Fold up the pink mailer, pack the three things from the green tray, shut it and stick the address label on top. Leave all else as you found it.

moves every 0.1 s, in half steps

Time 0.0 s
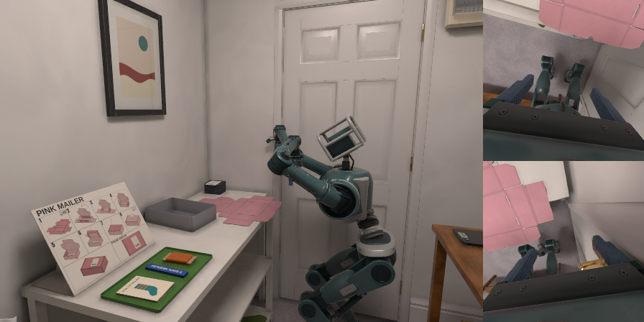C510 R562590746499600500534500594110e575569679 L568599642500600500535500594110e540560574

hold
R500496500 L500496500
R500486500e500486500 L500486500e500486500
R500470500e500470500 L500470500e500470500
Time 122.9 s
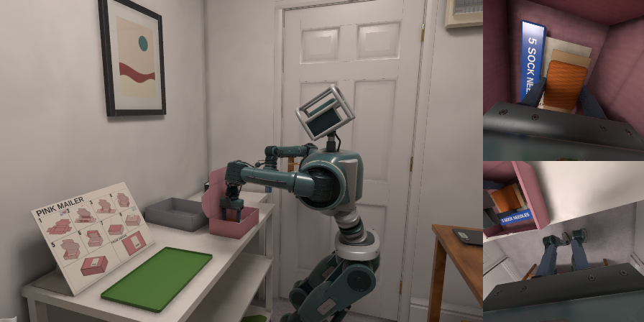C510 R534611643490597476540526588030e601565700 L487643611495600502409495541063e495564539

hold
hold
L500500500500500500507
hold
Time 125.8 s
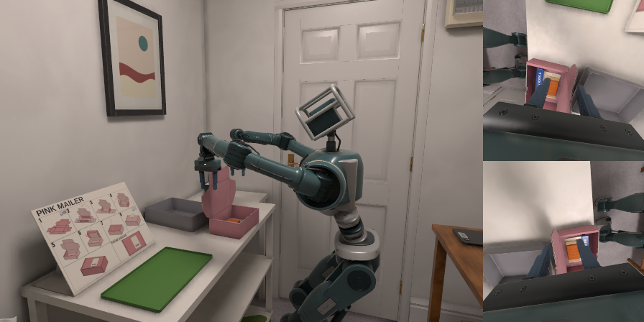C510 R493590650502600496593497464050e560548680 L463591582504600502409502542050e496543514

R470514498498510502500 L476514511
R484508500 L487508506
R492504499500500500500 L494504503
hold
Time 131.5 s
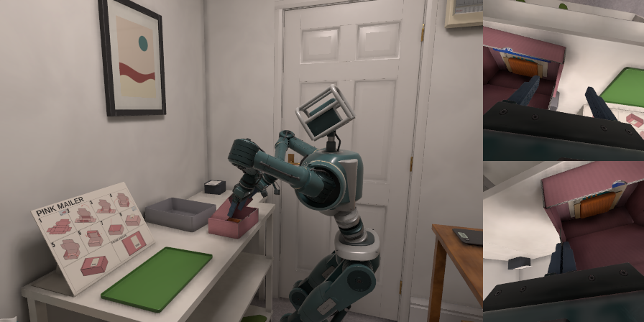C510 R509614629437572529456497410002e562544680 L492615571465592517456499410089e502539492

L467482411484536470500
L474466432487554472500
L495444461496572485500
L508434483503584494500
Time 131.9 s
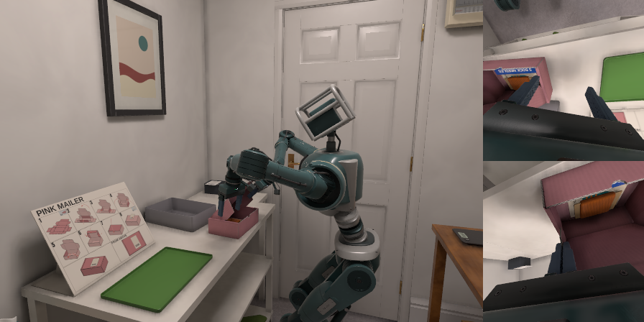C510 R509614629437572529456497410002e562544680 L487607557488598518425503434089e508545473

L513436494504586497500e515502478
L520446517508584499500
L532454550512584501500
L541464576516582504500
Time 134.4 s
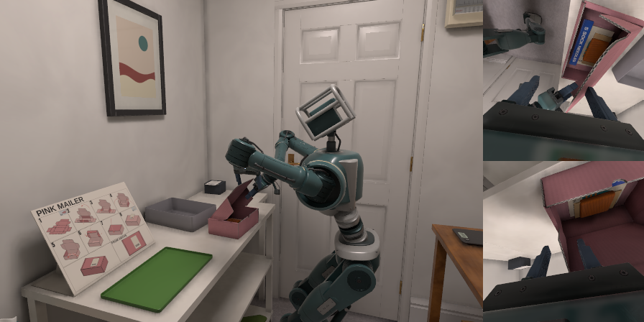C510 R509613629437572528456497410056e563544680 L510592597516593534409500542089e499539503

hold
hold
hold
hold
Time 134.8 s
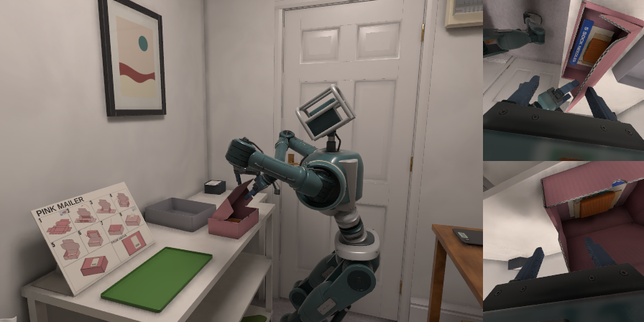C510 R509613629437572528456497410080e563544680 L510592597516593534409500542089e499539503

R517506496495498479500e512488503
R542516487483494445500e525486511
R556512503481490441500e545496530
R557502541489490462500e574506551
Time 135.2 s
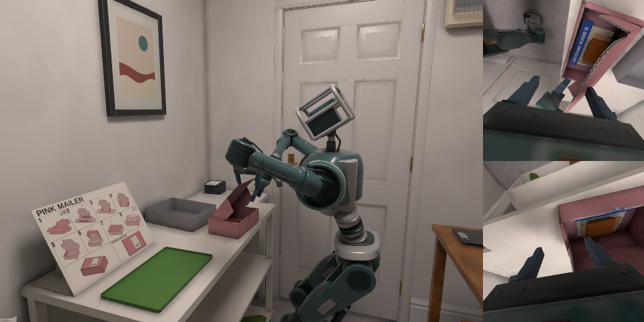C510 R518616630463591517460501408080e568543683 L510592597516593534409500542089e499539503

R551490575491482473500
R544480586488466468500
R510484580482470468500
R458498563477492473500
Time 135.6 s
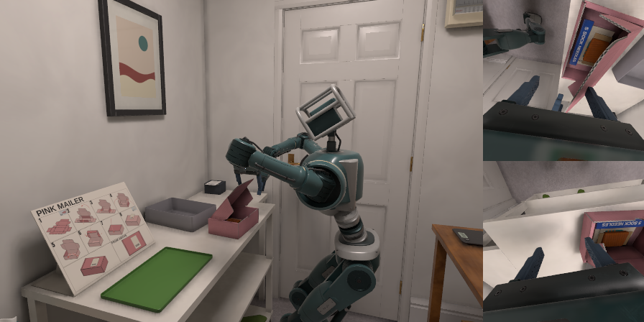C510 R523612647481598501477496403080e590548695 L511592597516593534409500542089e499539503

R419508549477508475500
R406512541479514477500
R404516528482514482500e415506467 L506512497
R400522512486512484500 L517534490
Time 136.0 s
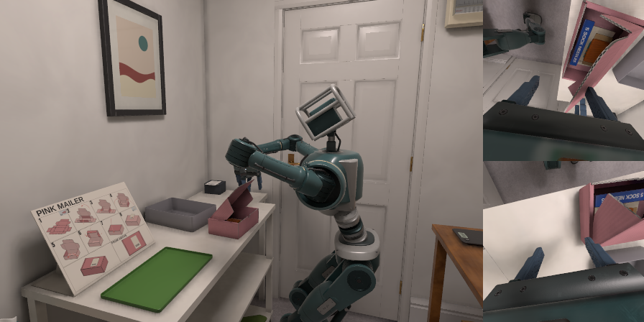C510 R502615655497599485466485407080e576551691 L512594597516593534409500542089e499539503

R398528497490510485500 L522556485
R397532487492510485500 L522566487
R407532468493508489500 L515570492
R425534438497504494500 L504576497
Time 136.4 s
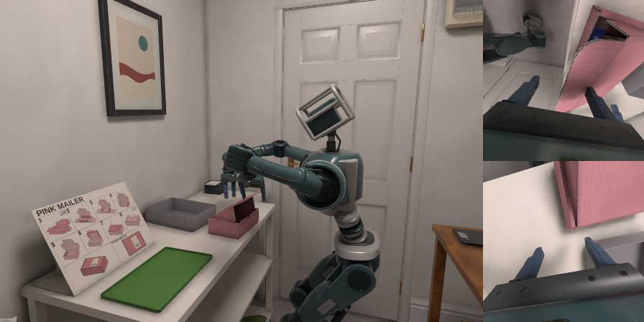C510 R481622651506597478459482411080e554558677 L515609595516593534409500542089e497544502

R442532416499500496500 L494572501
R453532404500498498500 L487560504e492518515
R462532399500498498500 L487544506e494514513
R466530399 L489528505
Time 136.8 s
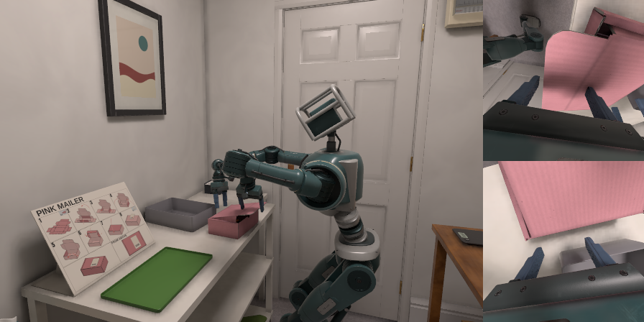C510 R472629630508597478459483410080e540564661 L513620596516593534409500542089e495549504

R478526417498498500500 L494516501
R500518448
R511510475
R509504489
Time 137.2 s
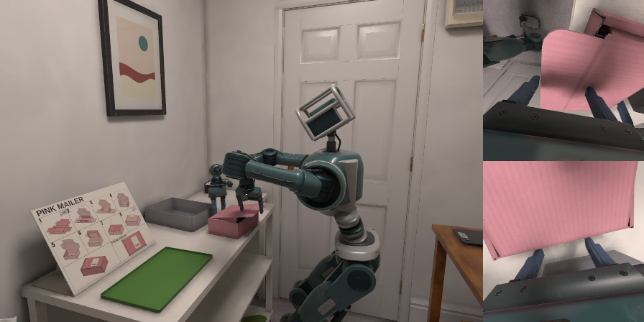C510 R471632620508597477460482410080e537566654 L513621596516593534409500542089e494550505

R505502495
hold
hold
hold
L500502502500500502500
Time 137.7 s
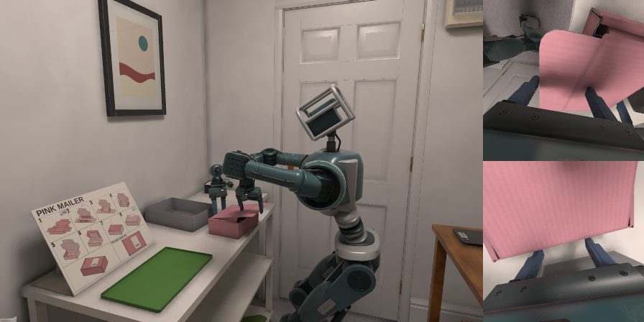C510 R471632619508597477460482410080e537566655 L513621596516593534409500542089e494550505

R502500498 L501502504501502504500
L501502504501502504500
R502500498 L497502506
L491502505
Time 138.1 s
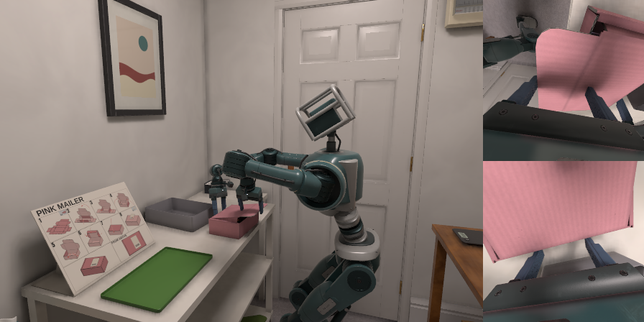C510 R472632619508597477460482410080e537566655 L513622596514593535410498543090e494549506

R500500500500500500500 L500500500
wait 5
L500502500
L496502501
L491502505501500504500
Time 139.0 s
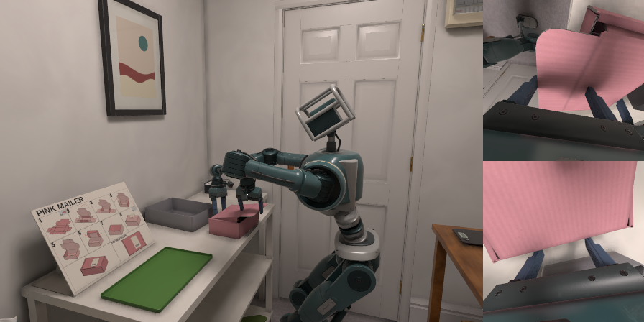C510 R472632619508597477460482410080e537566655 L513621596514593535410498543090e494550506

L491508507506500515500
L489512507512500530500
L487508506517500538500
L481500510519500543500
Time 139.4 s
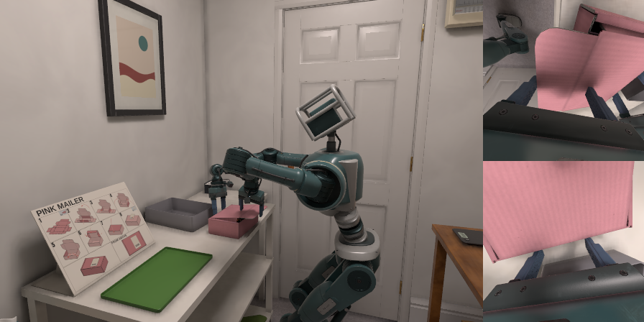C510 R471632620507597477459482411080e537566655 L512623597498591542412478542091e495546506

L470492514517500538500
L457484519514500530500
L442484525510498519500
L436488528505498509500e501494508
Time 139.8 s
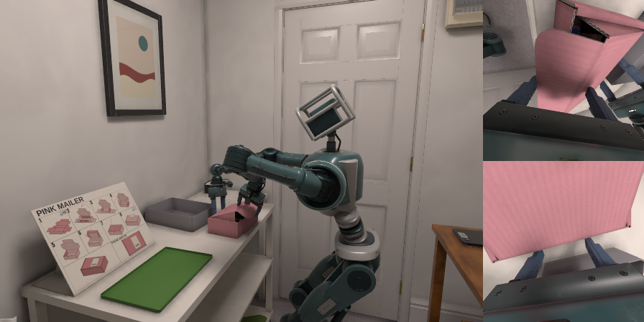C510 R470632620506597478458482411080e537566655 L506621600481584551418458540092e496545506

L445500523497498496500
L449510522492498485500
L458518517491498479500
L468524514489500476500
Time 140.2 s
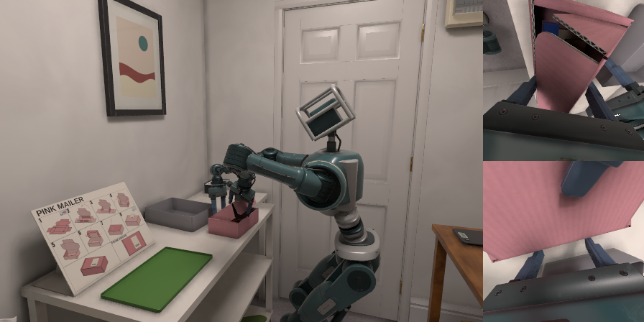C510 R471632620506597477458482411080e537566655 L497620605487587548416464540090e496545509

L485520506489500478500
L498518500490500481500
L504524499491500477500
L508528497489502474500
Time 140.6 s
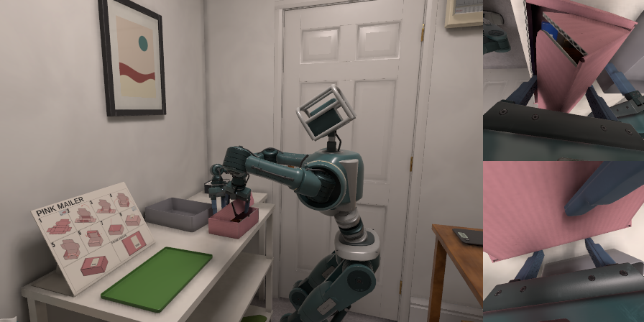C510 R471632620507597477459482411080e537566655 L495621605496590543412476542091e495547510

L511526495491502479500
hold
hold
hold
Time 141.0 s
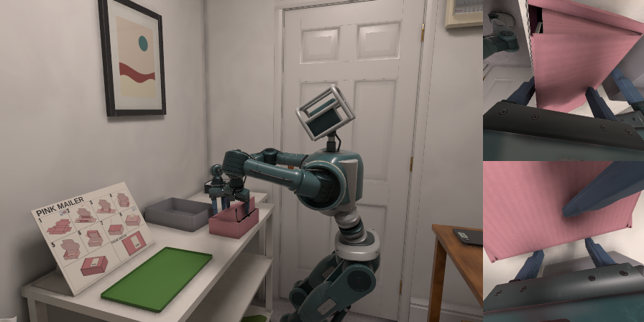C510 R472632619508597477459482410080e537566655 L496623605503592540411484543090e494550511

L513512496495500489520
L521516491494500487500
L519524492495500489500
L511532495
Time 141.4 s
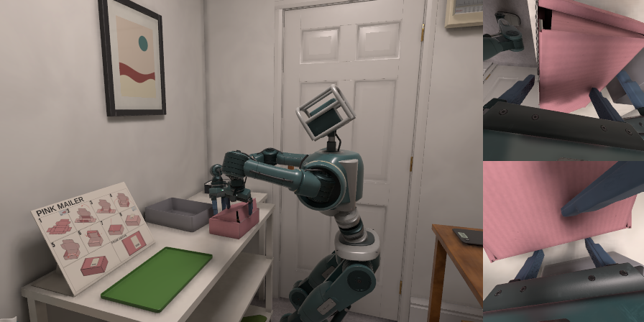C510 R472632619508597477459482410080e537566655 L498624604506592539410488543110e494551511

L506542497e496512514
L502530500e497510510
L500518500e497510506
L500514500
